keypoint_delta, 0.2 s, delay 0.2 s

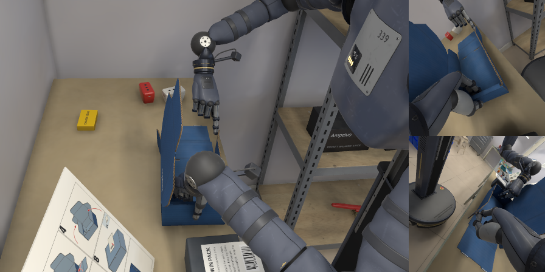R 63 668 912, -5 100 -5, 22 -3 -98, 0, tips 33 78 95, 28 106 124, 5 40 64, -10 37 59, -22 37 54. L 35 678 569, 2 99 -12, 23 -12 -97, 3, tips 13 -33 124, 24 -50 124, 6 -53 124, -10 -43 56, -22 -42 50. Base. Camera 723, 5 63 78, 100 -8 0

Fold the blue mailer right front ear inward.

R497501499501500501501500501t500500500i501504498m500500500r500500500l500500501 L499516499502500500504499491t506466485i496512494m499514493r499500500l500500500 B500500500
